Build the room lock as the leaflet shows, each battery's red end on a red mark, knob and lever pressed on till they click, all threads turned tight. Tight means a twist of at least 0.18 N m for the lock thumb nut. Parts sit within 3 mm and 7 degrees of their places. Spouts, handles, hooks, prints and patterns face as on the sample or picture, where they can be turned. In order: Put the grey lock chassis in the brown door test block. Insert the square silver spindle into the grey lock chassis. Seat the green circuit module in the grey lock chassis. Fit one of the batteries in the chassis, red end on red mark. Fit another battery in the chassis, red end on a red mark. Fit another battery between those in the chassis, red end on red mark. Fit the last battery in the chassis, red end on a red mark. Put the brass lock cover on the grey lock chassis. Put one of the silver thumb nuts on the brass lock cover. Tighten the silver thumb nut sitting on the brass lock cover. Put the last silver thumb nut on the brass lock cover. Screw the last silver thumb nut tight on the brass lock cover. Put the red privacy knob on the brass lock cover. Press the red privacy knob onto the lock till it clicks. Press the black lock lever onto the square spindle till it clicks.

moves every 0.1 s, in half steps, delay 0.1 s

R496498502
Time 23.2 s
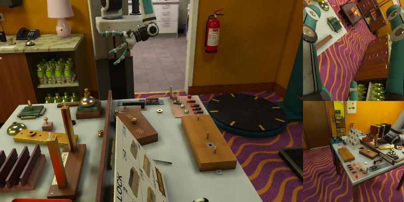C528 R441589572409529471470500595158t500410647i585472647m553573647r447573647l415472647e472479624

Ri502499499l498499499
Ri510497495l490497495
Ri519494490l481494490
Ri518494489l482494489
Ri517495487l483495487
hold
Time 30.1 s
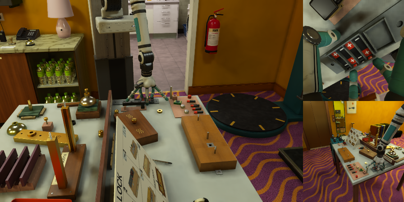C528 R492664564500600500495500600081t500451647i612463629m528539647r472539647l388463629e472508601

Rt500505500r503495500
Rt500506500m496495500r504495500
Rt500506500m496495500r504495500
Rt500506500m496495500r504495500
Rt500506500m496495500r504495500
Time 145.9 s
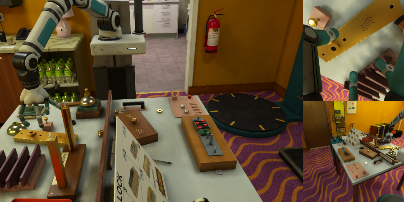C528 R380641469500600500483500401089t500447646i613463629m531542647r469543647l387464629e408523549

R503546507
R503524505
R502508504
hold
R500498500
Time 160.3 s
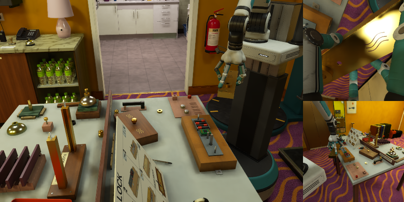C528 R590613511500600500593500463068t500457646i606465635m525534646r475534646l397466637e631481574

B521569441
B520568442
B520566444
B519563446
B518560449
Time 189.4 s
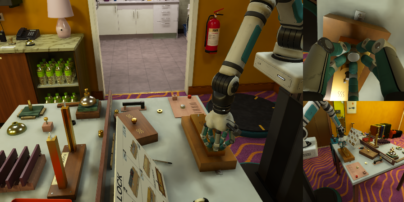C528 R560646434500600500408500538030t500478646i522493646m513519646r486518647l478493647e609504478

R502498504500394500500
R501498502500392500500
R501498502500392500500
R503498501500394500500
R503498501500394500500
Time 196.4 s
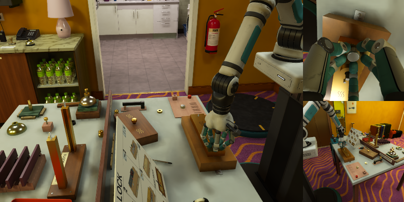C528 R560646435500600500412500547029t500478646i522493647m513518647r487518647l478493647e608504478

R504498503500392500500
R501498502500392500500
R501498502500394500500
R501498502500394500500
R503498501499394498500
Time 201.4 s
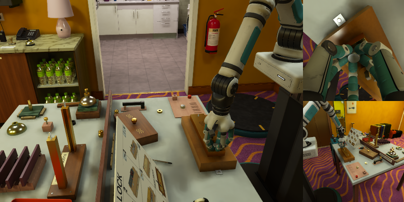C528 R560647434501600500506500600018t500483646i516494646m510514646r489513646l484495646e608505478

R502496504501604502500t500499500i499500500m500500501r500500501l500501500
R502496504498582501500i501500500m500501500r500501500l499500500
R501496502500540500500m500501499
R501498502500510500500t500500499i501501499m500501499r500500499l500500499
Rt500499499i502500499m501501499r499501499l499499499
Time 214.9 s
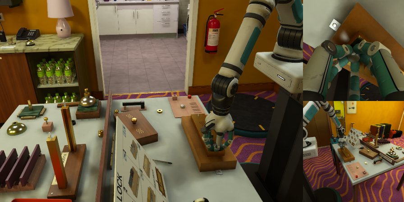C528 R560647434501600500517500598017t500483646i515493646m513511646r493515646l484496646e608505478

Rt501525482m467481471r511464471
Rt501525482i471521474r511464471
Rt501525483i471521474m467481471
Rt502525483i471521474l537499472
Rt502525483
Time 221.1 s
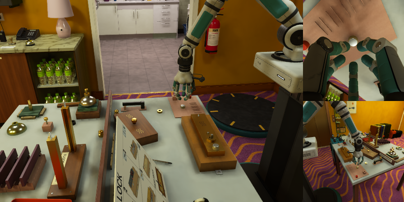C528 R541650543500600500401500489032t500476647i523492647m514520647r486519647l477492646e596500533

R505542502
R503534501
R503526501
R503520501
R503516501
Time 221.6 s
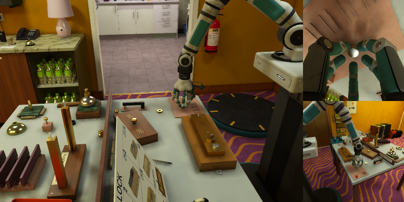C528 R542660543500600500401500489032t500476647i523492647m514520647r486519647l477492646e590507534

R503516501
hold
R500502500
Rt500502500i498501500m499498500r501499500
Rt500505500i495502500m497496500r503496500l504502501
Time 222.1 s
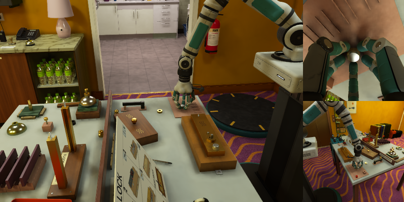C528 R542663543500600500401500489031t500476647i523493647m514519647r486519647l477492646e588510535

Rt500505500m497496500r503496500
Rt500505500i495502500m497495500r503496500l505502500
Rt500505500i495502500m497495500r503496500l506502500
Rt500500499i495502500m496495500r501499500l506502500
Rt500504498i495501497m497495497r503496497l505502497
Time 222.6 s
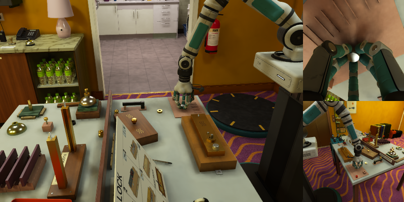C528 R542663543500600500401500489022t500481648i518495648m511515648r489516648l482494648e588510535

Rt500510495i487504492m492489492r509488492l513504492
Rt500516492i480507487m487483486r513482487l520506486
Rt500517491i478508486m486481485r514481486l522507485
R503496501i479507486r513481486
R503490501
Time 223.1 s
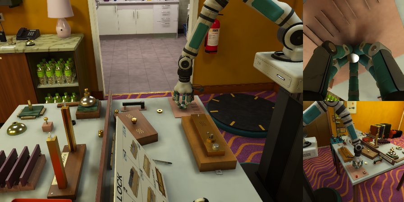C528 R542663543500600500401500489018t500483646i515495646m509513647r490515646l483495646e588510535

R501484502
R501478502
R502474499
R502472499
R503474501
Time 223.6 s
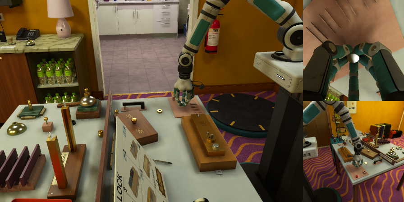C528 R542658543500600500401500489018t500483646i515495646m509513647r490515646l483495646e590507534

R503484501i480508487m488481486r511480486
hold
hold
hold
R505488491500482500500
R508476479500460500500
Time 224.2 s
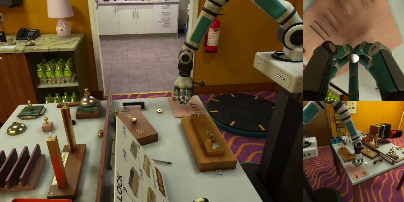C528 R542655542500600500401500487018t500483646i515495646m509513646r490515646l483495646e593504533

R510472464500436500500
R513474456500420500500
R515476451500410500500
R515476451500408500500
R515478451499408498500
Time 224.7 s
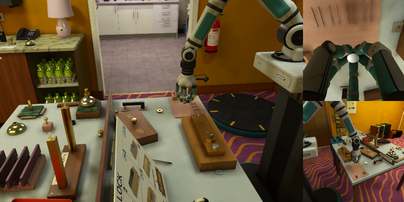C528 R544649533500600501425500434018t500483646i515495646m509513646r490515646l483495646e596499528

R515480451499408498500
R515482451498408501500
R515482451498408501500
R515484451500408500500
R513484452500408500500
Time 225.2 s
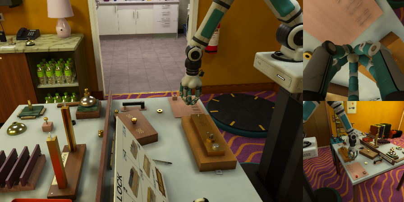C528 R548644518500600500511500401018t500483646i515495646m509513646r490515646l483495646e602494519

R515486451499408498500i481509487r510480487
R515486451497408499500
R515488451498406501500
R513490452500408500500
R513494452500408500500
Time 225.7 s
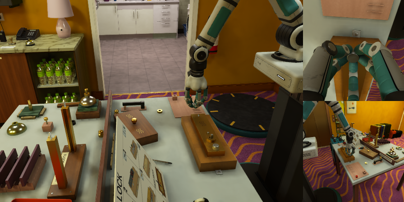C528 R551641504500600500583500444018t500483646i515495646m509513646r489514646l483495646e605492513

R513498456498414501500
R512506465498432501500
R509510478500454500500
R505508491500476500500
R502502499
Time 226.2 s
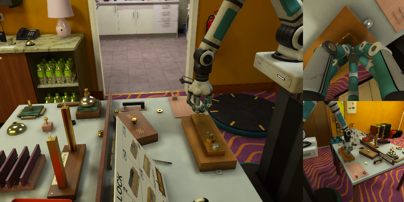C528 R554642494500600501600500503018t500483646i515495646m509513646r489514646l483495646e605493508

hold
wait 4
R502498504i481508487m489480486l522507485
hold
hold
hold
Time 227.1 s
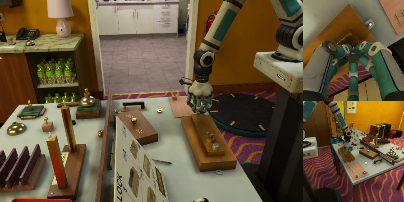C528 R554642494500600500600500504018t500483646i515495646m509513646r489514646l483495646e605493508

R504502503
R504506503
R504508503
R504508503
R504508503
R504508503
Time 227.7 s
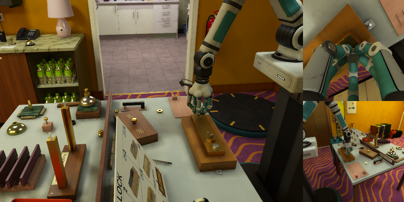C528 R554644495500600500600500504018t500483646i515495646m509513646r489514646l483495646e604494508

R501508502
R502510504500502500500
R504504503500516500500
R504500503500536500500
R502500504500560500500
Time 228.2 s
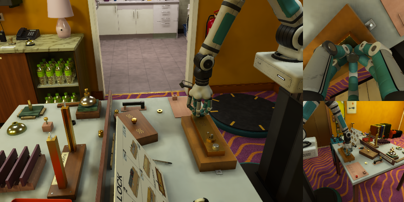C528 R554646495500600500600500496018t500483647i515495646m509513646r489514646l483494646e603495508

R502500504500580500500
R502500504500594500500t499516490i482507488m490481486l522508485
R502500504500602500500
R502500504500604500500
R502500504500604500500
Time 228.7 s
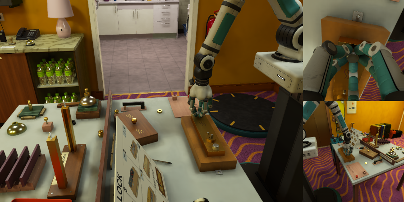C528 R554646494500600500573500432018t500483646i515495646m509513646r489514646l483495646e603495508

R502500504500606500500
R502500504500606500500
R502500504500606500500
R503500505500606500500
R503500505500606500500t499515491i481508488m489480486l522506486
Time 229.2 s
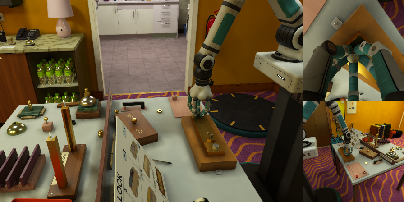C528 R554646494500600500476500403018t500484646i515495646m510513646r489515646l483496646e603495508

R503500505500604500500
R503500505500604500500
R503500505500606500500
R503500505500606500500
R503500505502606499500
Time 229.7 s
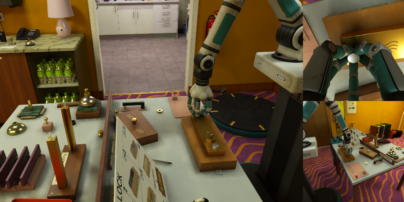C528 R554646494499600500406499465018t500484646i516495646m510513646r490515646l484496646e603495508

R503500505501606497500
R503500505499606498500
R503500507500606500500t499515491i481509487m487481486r510479486l521505486
R503500507500604500500
R503500505500604500500
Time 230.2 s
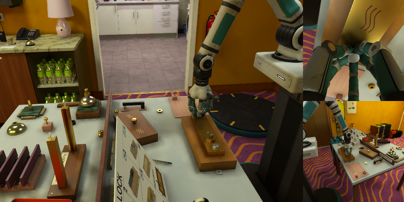C528 R554646494500600500419500558018t500483646i516494646m511513646r490514646l484495646e603495508

R503500505500606500500t499516491i481510487m487482486r509480487
R504498505502606499500
R504498505502606499500
R504500505500606500500
R504498505500604500500
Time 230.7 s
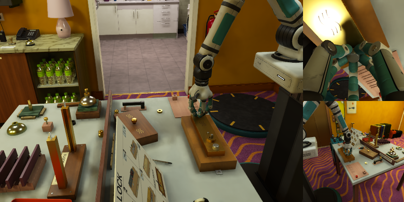C528 R554646494500600500492500600018t500483646i516494646m510513646r489514646l484494646e603495508

R504498505500604500500t499515492i483509489m489484489r509483489l520506488
R504500505500606500500t500507497i492504496m495492496r504492496l509503496
R504498505500606500500t500500499i500500501m501500500r501500500l500501500
R504500505500586500500t500499500i501500500r500501500l500500499
R502500504500546500500m501501499l500500499
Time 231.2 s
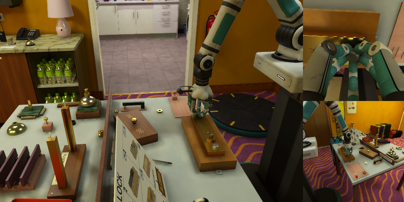C528 R554646495500600500583500556021t500481647i516493647m510513647r489515647l482494647e603495508

Rt500500499i501501499r499500499l500500499
Rt500499499i502500499m501502499r499501499l499500499
Rt500497499i504500499m502502500r498502499l498499499
Rt500499500i502500500m500501501r499501500l500500499
R503496501500490500500t500498501i502500501m501502501r499502501l498499500
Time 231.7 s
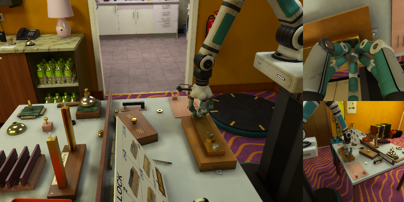C528 R554647495500600500589500546024t500479646i518493646m512515645r488516645l480493646e603495508

R502492499500474500500t500499500l499500500
R501492497500446500500i501500500
R500494500500416500500i501500500m501502500l500500501
R501498502500398500500t500500501i502500500m501502500l499500501
R501498502500394500500r500501500
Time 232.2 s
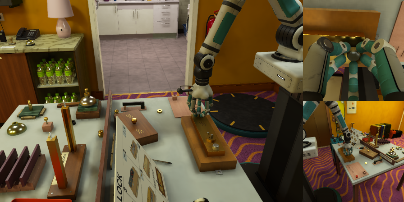C528 R554646494500600500557500582029t500477646i521493646m513518646r487518646l478493646e603494508

R501498502500394500500t500499500
R501498502500394500500
R502500504500392500500
R502500504499392498500
R501498502499394498500
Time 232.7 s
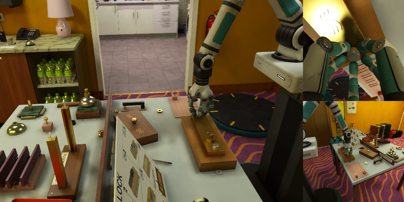C528 R554646494500600500471500596030t500476646i522493646m514519646r487519646l478493647e603495508

R501498502500394500500
R503498501498394501500
R503498501498394501500
R501498502500392500500
R502498504500392500500
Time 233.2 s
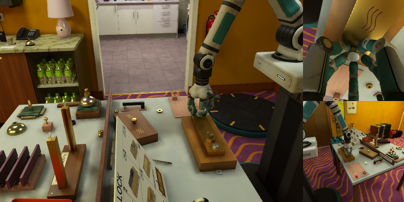C528 R554646494500600500402500518031t500476646i522493646m514519646r487519646l478493647e603495508

R501500502500394500500
R501498502500394500500
R503498501500392500500
R503498501500394500500
R502500504500394500500
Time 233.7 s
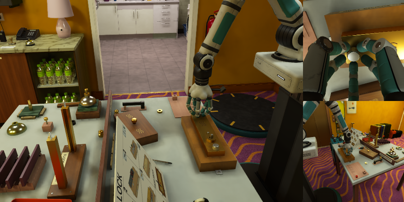C528 R554646494500600500425500434031t500476646i522493646m514519646r487519646l478493647e603495508

R502498504500392500500
R501498502500392500500
R503498501500394500500
R503498501500394500500
R501498502498394501500
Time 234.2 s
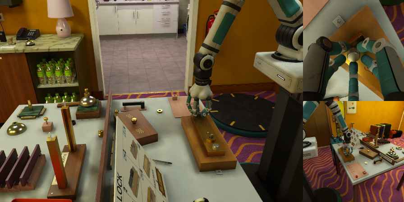C528 R554646494500600500515500401031t500476646i522493646m514519646r487519646l478493647e603495508

R501498502498394501500
R502500504500394500500
R502500504500392500500t500502500i498500500m499498500r501498500l502501500
R503500501500392500500t500504500i496501500m497496500r502496500l505502500
R501500502500402500500i496501500r502496500
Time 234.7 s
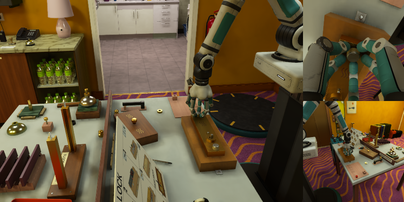C528 R554646494500600500591500459030t500477646i522493646m513518646r487518646l478493647e603495508

R501498502500444500500t500504500i495501500m497496500r503496500l505502500
R501498502498492501500t500504500i495501500m497496500r503496500l501500500
R504498503498532501500t500504501i495502500m500499500r500501500
R502498504500558500500t500503498i494502496m496494496r504495496l507503496
R501500502500580500500t500509494i487505491m491488491r509488491l516506491
